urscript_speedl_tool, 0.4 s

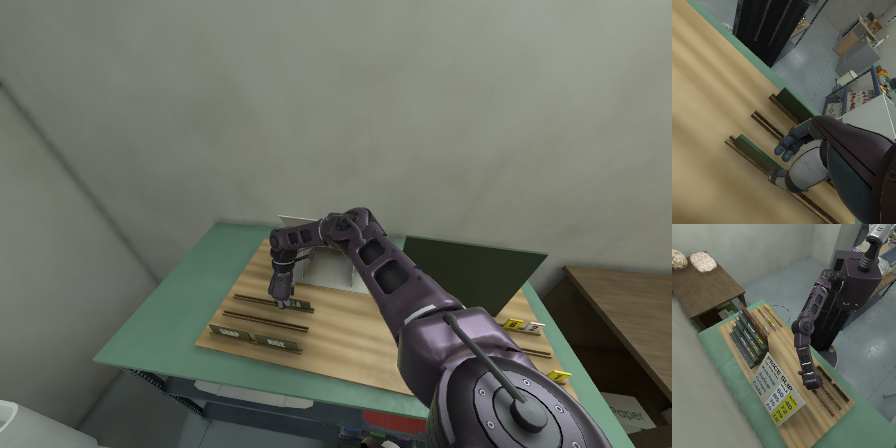R -141 610 397, 5 97 22, -20 23 -95, 18, tips 13 24 105, 20 55 105, 6 55 105, -8 34 56, -18 33 50. Base. Camera 683, 0 63 78, 100 0 0

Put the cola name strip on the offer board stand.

speedl(in_tool([0.000, 0.008, 0.039, -0.01, 0.00, 0.00]), a=5)
rq_move(198)
set_thumb([0.000, 0.000, 0.000])
set_index([0.000, 0.000, 0.000])
set_middle([0.000, 0.000, 0.000])
set_ring([0.000, 0.000, 0.000])
set_little([0.000, 0.000, 0.000])
set_base([0.000, 0.000, 0.000])
